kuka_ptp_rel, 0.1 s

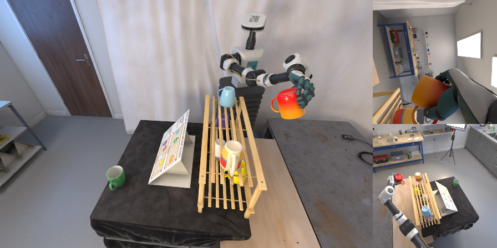R joints 86 -8 36 -48 -57 -7, 767 -262 506, 38 -73 -57, 90 14 42, 71, tips 15 6 125, 21 92 127, 5 91 125, -12 90 121, -28 91 109. Torso joints 431. Base. Camera 1217 -766 856, -76 16 -63, 22 97 -2

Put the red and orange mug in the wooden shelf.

PTP_REL {A1 -2.11, A2 -1.40, A3 0.27, A4 -3.99, A5 -1.73, A6 3.56}
GRIP(56.2)
